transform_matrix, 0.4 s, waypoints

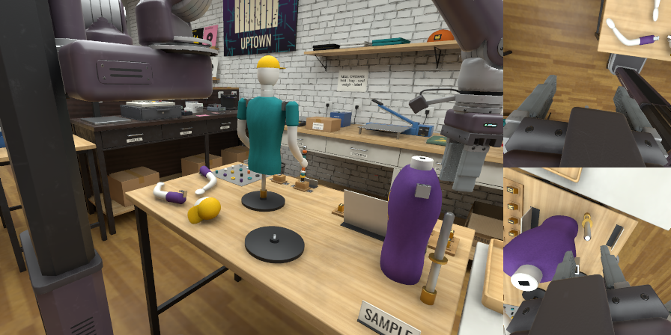R 397 -567 278, 0 2 -100, -83 -56 -1, 42. L 174 527 467, 0 0 -100, 0 -100 0, 94. Base. Camera -197 -635 441, 67 68 -30, 72 -70 2
right matrix: 0.558 -0.830 0.000 0.397 -0.829 -0.558 0.017 -0.567 -0.014 -0.009 -1.000 0.278; gripper: 0.042
left matrix: 1.000 0.000 -0.002 0.174 0.000 -1.000 0.000 0.527 -0.002 0.000 -1.000 0.467; gripper: 0.094
base: 0.000 0.000 0.000

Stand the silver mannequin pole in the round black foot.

right matrix: 0.111 -0.994 -0.007 0.401 -0.994 -0.111 0.004 -0.568 -0.005 0.007 -1.000 0.268
left matrix: 1.000 0.000 -0.003 0.174 0.000 -1.000 0.000 0.527 -0.003 0.000 -1.000 0.466
